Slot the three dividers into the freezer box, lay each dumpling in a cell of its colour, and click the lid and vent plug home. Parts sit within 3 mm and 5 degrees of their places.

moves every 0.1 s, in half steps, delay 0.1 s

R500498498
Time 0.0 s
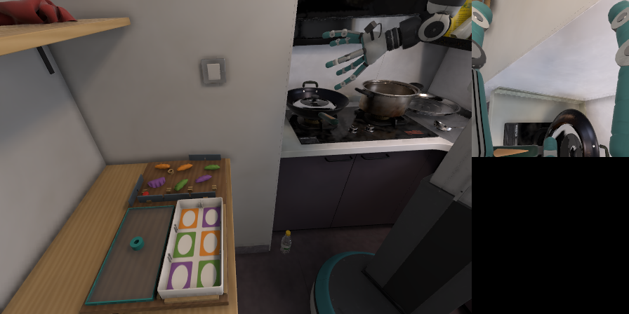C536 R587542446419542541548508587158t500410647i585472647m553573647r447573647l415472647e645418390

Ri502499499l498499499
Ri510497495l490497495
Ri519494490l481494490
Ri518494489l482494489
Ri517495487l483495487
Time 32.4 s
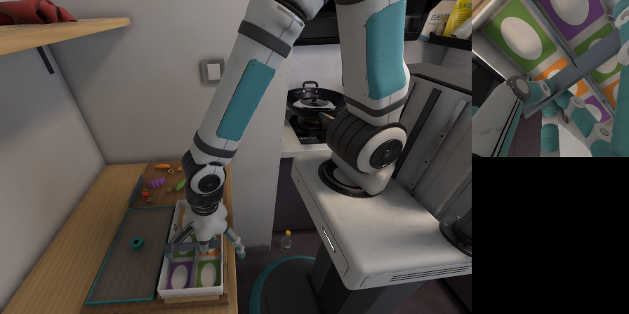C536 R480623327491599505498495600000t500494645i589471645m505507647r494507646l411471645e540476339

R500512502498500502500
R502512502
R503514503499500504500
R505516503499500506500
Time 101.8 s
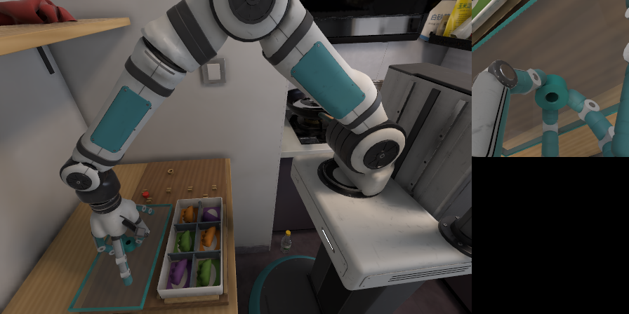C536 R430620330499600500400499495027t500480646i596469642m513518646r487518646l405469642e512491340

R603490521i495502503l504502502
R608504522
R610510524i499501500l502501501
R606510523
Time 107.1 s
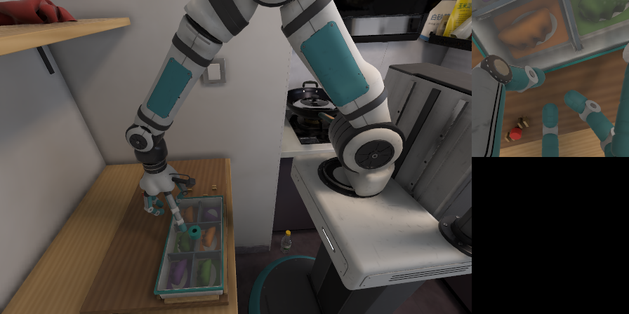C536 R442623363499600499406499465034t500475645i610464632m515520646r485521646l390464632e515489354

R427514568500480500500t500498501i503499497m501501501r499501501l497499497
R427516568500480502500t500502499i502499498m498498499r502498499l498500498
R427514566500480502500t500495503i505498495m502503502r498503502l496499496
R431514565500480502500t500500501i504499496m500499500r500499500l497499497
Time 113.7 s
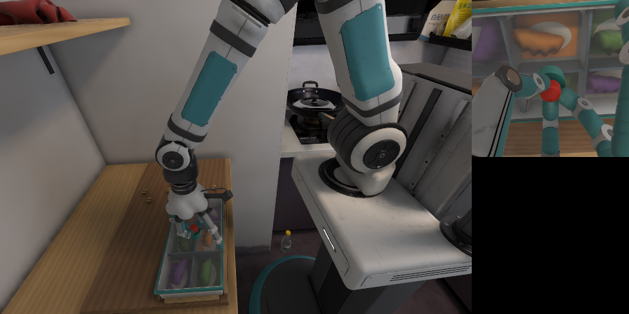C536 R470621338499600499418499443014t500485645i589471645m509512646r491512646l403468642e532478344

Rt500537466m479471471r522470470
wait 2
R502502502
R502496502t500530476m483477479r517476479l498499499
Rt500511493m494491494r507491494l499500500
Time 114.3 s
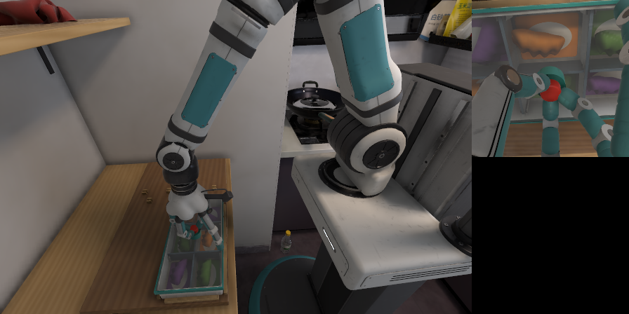C536 R470621338499600499418499443014t500486645i589471645m509513646r491513646l403468642e533478344

Rt500499500m500499500r500499500
Rm500500499r500500499l501500501
Rt500500499m500500499r500500499
R502498502t500500499m500500499r500500499
Rt500498500i502499499m501502500r499502500l498500499
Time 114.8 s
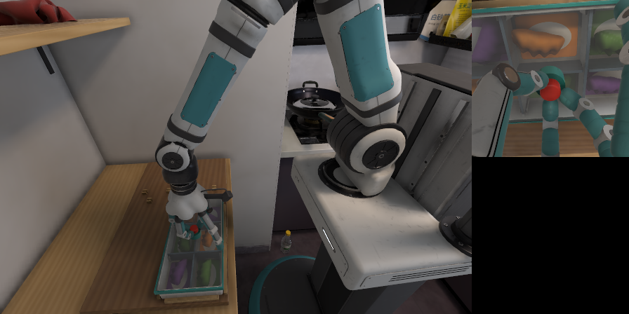C536 R470621338500600499418499443020t500482645i590471645m511515646r489515646l404468642e533478344

Rt500497500m502503500r498503500
Rt500497500
Ri509497495l495498496
Rt500499501i513496492m501501500r499501500l490497493
Rt500499501i513496492r499501500l493497494
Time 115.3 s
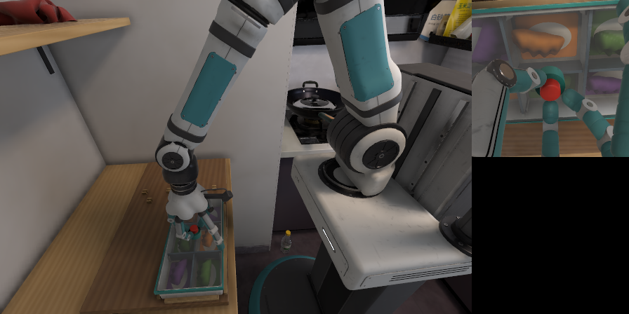C536 R470621338500600499418499443026t500479646i593470643m512517646r488517646l401468641e533478344

Rt500499501i511497492l489496490
Ri509497493m500501500
Rt500499500i507498494
hold
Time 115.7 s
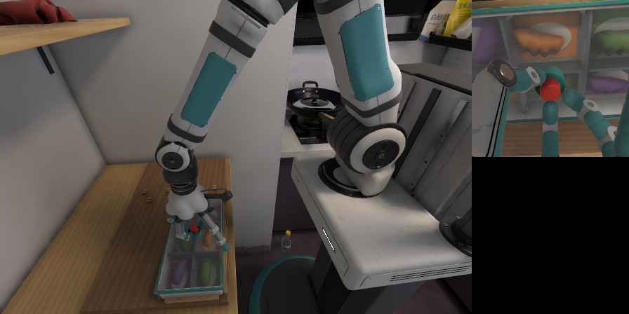C536 R470621338500600499418499443028t500478647i609465632m513518646r487518646l394465635e533478344

Rl494498495
Ri501499499
hold
Rl496499497
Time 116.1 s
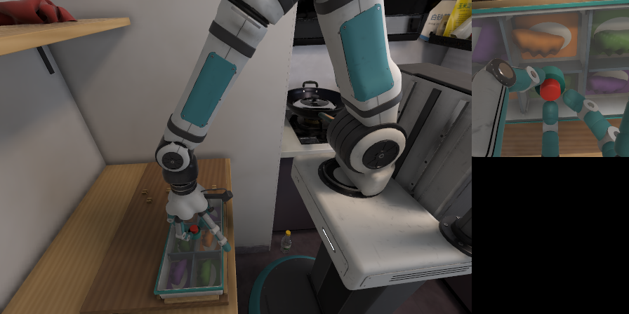C536 R470621338500600499418499443029t500477647i612463629m513518646r487518646l390464632e533478344

hold
hold
R503482503l499500499
R499462504500500502500
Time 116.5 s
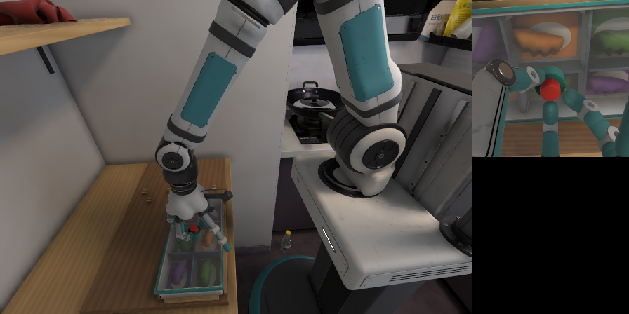C536 R470621338500600499418499443029t500477647i613463629m513518646r487518646l387463629e534478344

R488450501499500513500
R477446499499500523500t500498500m502502500r499502500
R473444500499500531500t500495500m504504500r497505500
R471440498498500535500t500495500
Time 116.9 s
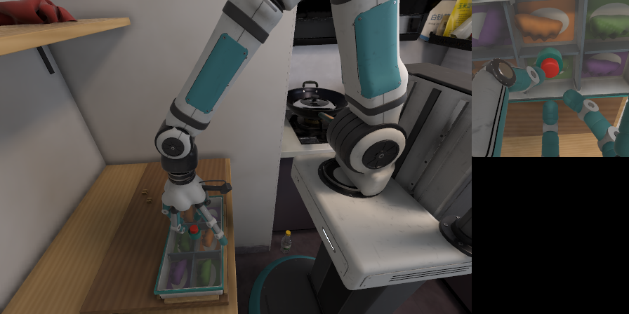C536 R467612338491600498418492443030t500477647i613463629m513519646r487518646l387463629e542475344

R473438500498500535500
R475436500498500535500
R478436501497500533500
R482434500497500533500
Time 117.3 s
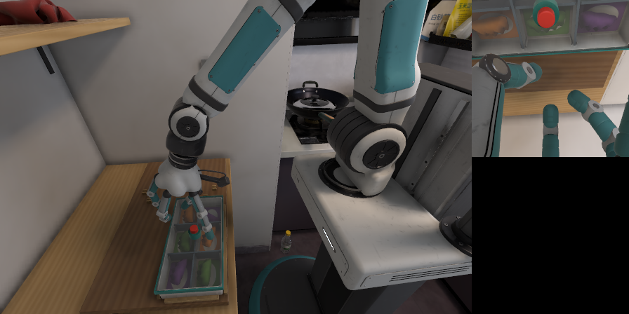C536 R459597338463593497424468443040t500472647i613463629m517522646r484523646l387463629e560471345

R486434501498500535500
R488434501498500535500
R492444502498500527500
R496458501499500521500
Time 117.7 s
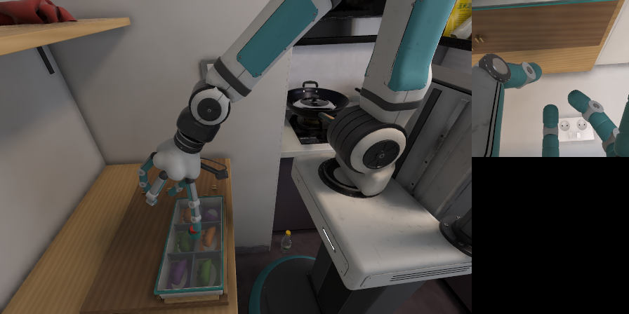C536 R456585337443582495433451444040t500472647i613463629m517522646r484523647l387463629e571470346

R496478501
hold
hold
R500500502
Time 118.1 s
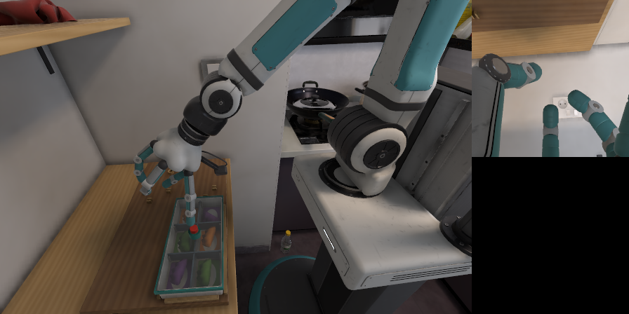C536 R455579337436577495438445444040t500472647i613463629m517522646r484523647l387463629e577471347

hold
hold
hold
hold
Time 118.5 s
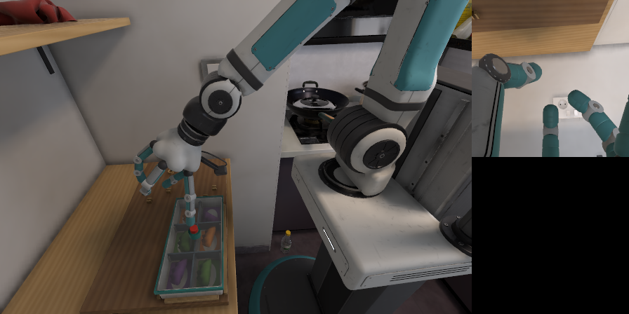C536 R455579337436577495438445444040t500472647i613463629m517522646r484523647l387463629e577471347

hold
hold
hold
hold
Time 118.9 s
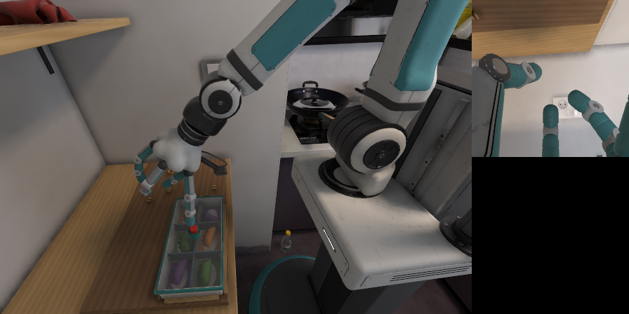C536 R455579337436577495438445444040t500472647i613463629m517522646r484523647l387463629e577471347

done
